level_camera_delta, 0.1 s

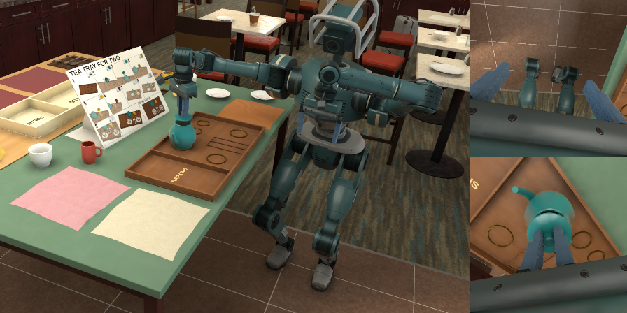R -137 665 1472, 1 100 0, -65 0 76, 16. L 320 621 1285, 0 100 0, -87 0 50, 110. Base. Camera 810, 4 49 87, 100 -8 0

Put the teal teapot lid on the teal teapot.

R499504500500500500497 B500500500
